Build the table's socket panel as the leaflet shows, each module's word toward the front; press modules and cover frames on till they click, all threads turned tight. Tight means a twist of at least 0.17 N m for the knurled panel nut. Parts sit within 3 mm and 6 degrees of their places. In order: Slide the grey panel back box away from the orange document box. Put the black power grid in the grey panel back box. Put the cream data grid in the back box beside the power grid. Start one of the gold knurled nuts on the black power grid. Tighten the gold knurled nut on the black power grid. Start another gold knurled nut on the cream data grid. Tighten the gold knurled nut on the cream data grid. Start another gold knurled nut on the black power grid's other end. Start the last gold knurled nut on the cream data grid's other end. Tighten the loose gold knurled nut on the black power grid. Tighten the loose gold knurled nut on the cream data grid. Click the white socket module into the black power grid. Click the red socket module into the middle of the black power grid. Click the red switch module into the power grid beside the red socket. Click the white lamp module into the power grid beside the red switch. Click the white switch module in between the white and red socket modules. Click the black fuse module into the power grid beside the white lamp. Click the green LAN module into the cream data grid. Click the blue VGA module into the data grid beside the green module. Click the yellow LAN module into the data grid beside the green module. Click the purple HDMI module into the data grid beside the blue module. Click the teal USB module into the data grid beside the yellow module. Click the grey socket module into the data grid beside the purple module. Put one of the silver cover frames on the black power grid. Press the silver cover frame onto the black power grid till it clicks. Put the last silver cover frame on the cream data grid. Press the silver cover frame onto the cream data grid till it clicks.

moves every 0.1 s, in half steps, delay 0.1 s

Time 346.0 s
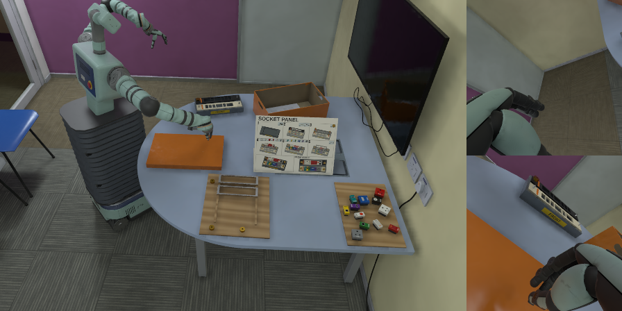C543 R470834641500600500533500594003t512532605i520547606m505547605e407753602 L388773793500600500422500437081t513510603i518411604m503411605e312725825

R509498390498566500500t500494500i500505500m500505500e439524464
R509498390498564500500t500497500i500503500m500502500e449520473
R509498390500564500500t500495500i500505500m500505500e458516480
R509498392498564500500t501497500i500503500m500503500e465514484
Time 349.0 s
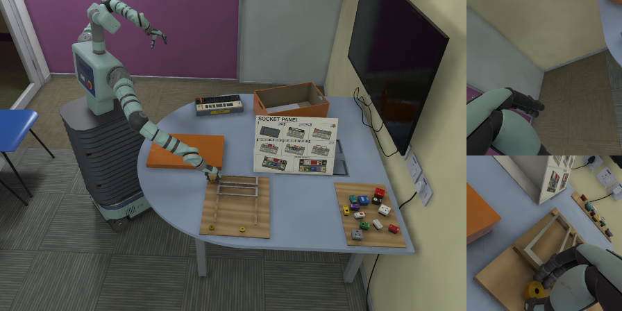C543 R478850579501600500600499493020t512524605i520556606m505558605e393769594 L388773793500600500422500437081t513510603i518411604m503411605e312725825

R496512500m500495500
Rm500493499
R494512499502500504500
Rt501500500
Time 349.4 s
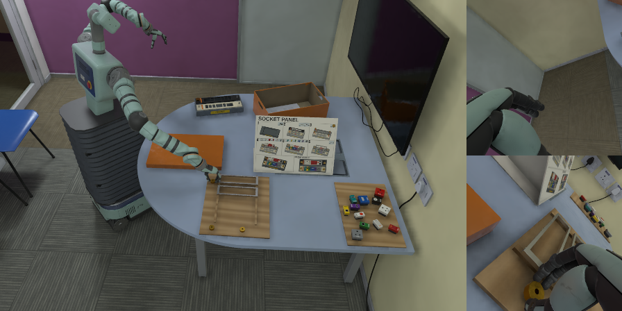C543 R478850579502600500600498493021t512523604i521556606m505556606e393769594 L388774793500600500423500437081t513510603i518411604m503411605e312725825

R492504499t501499500
R492484497m500494499
R498454500t500501500i499497499m500499499
R496422502t500507499i499495499m500499499
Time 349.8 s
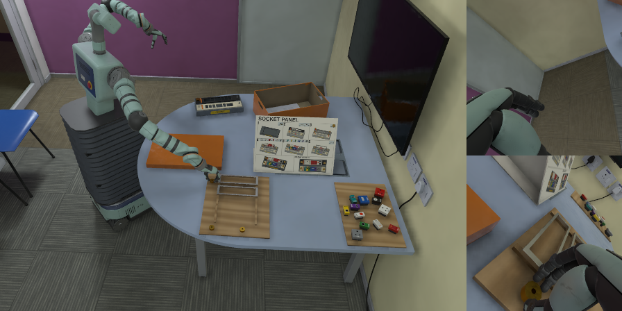C543 R478846578500600500600500493019t513522604i520555606m505551605e393765593 L389773793499600500423500437081t513510603i518411604m503411605e312725825

R491414511498494502500t501511498i499494499m500497499e492432495
R485428529498482504500t500500501i500500501m500500501
R479452548497468506500t499501501i501497501m500497501e471486489
R471474569495452510500t499501501i501496500m500496501e459522484
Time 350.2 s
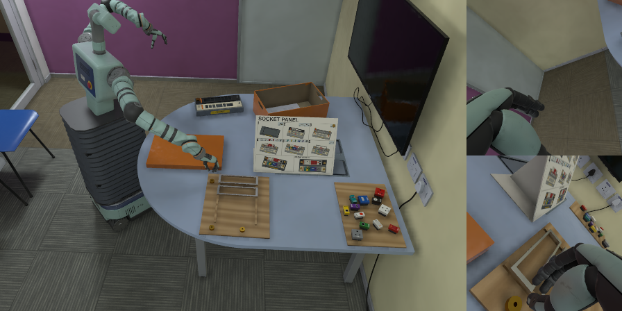C543 R475832584498600498600502506012t513526604i520551606m505551605e388754591 L388773793500600500423500437081t513510603i518411604m503411605e311725825

R463488585495438514500t500504500i500493499m500495500e463546486
R460494592494432516500t500505500i500493500m500494500e479560492
R458496598496430518500t500505500m500495500e494548499
R455496602498430520500t500505500i500496500e516526506
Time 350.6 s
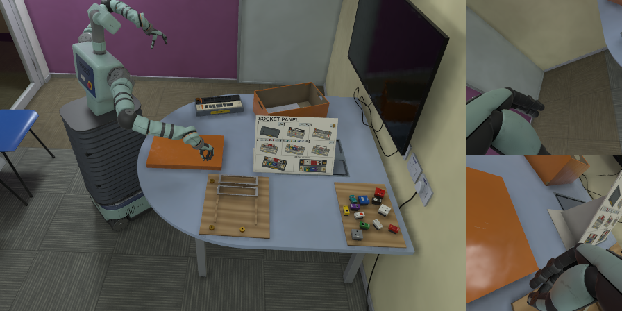C543 R468830601491599491588512546001t513531605i521545606m505545606e383762589 L389773793500600500423500437081t513510603i518411604m503411605e312725825

R455498602500428522500t500505500e531508511
R459494602502428522500t500503499i499497499m500498499e543496514
R461496601506428521500t501510496i498495498m500494497e552496520
R462496599510426519500t501513495i498493497m500493496
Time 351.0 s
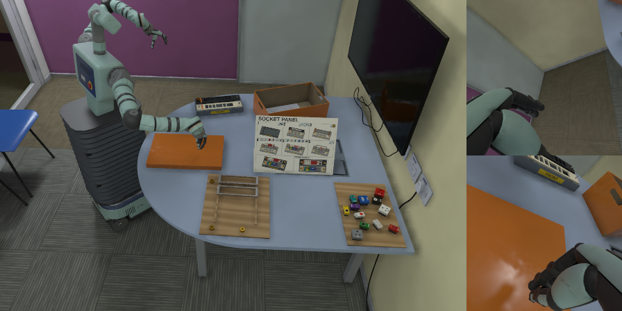C543 R458830625482597482544524587000t513535604i520541605m505542605e390763592 L389773793500600500423500437081t513510603i518411604m503411605e312725825

R464498595512426515500t500504499i499498499m500497499
R470494593517426512500t500502499m500499499
R475494590519426508500m499499499
R477496586520428504500
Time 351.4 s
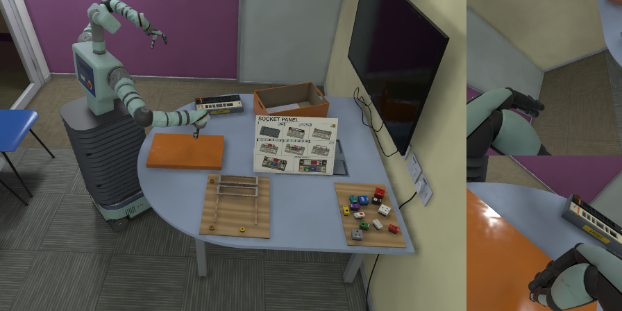C543 R452830643483597482495517598000t513535604i520541605m506541605e399764596 L388773793500600500423500437081t513510603i518411604m503411605e312725825

R479496582522428502500
R482494581522426498500
R482494579521426494500
R482494579517428494500
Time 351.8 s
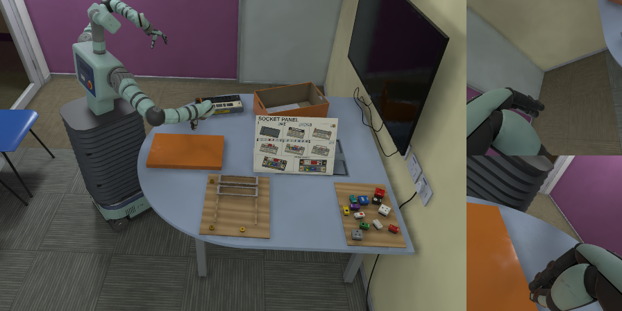C543 R449830661491599490443503582000t513535604i520541605m505541605e411769605 L389773793500600500423500437081t513510603i518411604m503411605e312725825

R484496579515428493500
R486496579513428491500
R486496575511428491500
R489494571509426493500
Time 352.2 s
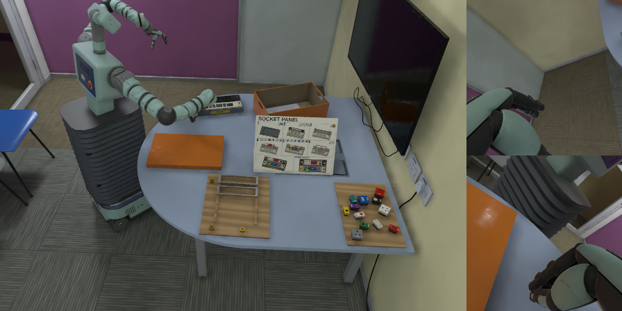C543 R446830679500600497408501540000t513535604i520541605m505541605e421778617 L389773793500600500423500437081t513510603i518411604m503411605e312725825

R491494567507426493500
R493496564503428492500
R498496562501428494500
R500496560500426496500e541478585
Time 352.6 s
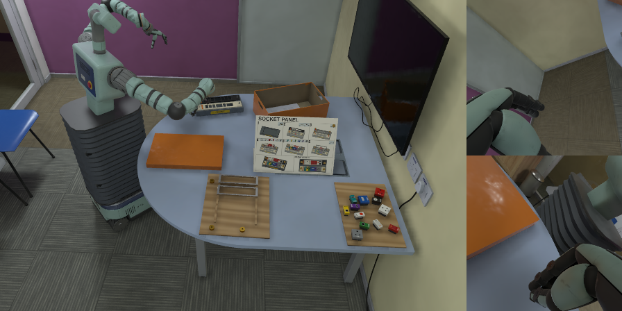C543 R445830695505600503403505477000t513535604i520541605m505541605e433782638 L388773793500600500423500437081t513510603i518411604m503411605e312725825

R500496556498426496500e539460585
R503494553496426496500e534456584
R505494551496426498500e525458585
R505496549496426500500e519458584
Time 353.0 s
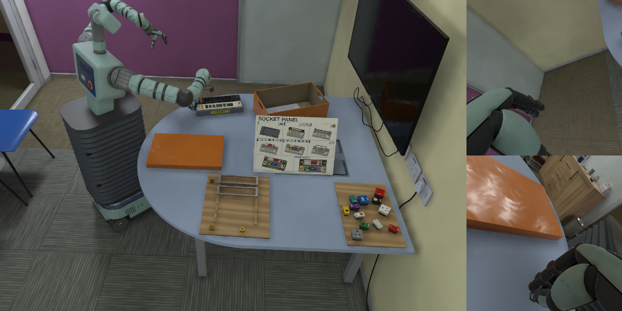C543 R446830706505600503426506433000t513535604i520541605m505541605e440775652 L388774793500600500423500437081t513510603i518411604m503411605e312725825

R507496549496426500500e512462580
R507496547496426500500e506468575
R507496547496426502500e501470566
R507498545498426502500e498480560
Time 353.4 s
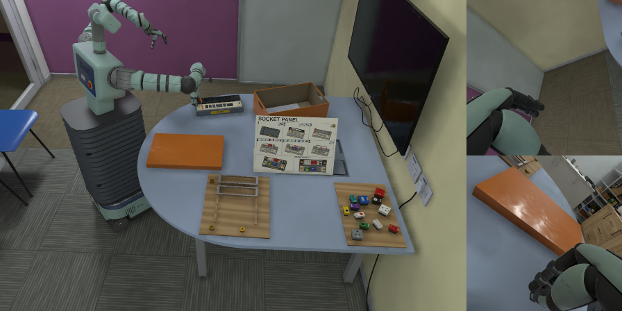C543 R448830717502600502474502403000t513535604i520541605m505541605e442766669 L388773793500600500423500437081t513510603i518411604m503411605e312725825

R507502545498428502500e495500546
R506508543498432502500e494514536
R506514535500442500500e494524523
R503520524500462500500
